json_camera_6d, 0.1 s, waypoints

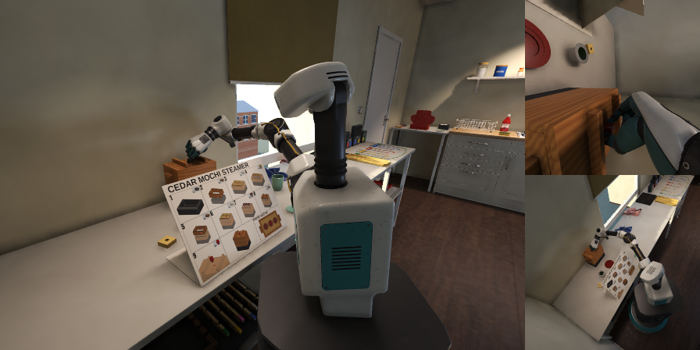R -334 -69 1098, -66 65 38, -23 31 -92, 10, tips 14 27 124, 16 58 126, 7 45 62, -10 43 56, -22 42 50. Base. Camera 1399, 1 -94 -34
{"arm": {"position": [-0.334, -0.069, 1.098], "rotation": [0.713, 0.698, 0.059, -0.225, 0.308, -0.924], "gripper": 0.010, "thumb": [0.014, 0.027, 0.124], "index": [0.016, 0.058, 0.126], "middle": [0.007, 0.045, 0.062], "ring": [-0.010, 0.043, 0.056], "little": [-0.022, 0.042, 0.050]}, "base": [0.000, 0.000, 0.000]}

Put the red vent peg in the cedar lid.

{"arm": {"position": [-0.336, -0.062, 1.100], "rotation": [0.719, 0.692, 0.057, -0.224, 0.309, -0.924], "gripper": 0.014, "thumb": [0.014, 0.023, 0.124], "index": [0.015, 0.061, 0.125], "middle": [0.007, 0.045, 0.063], "ring": [-0.010, 0.043, 0.055], "little": [-0.022, 0.042, 0.050]}, "base": [0.000, 0.000, 0.000]}
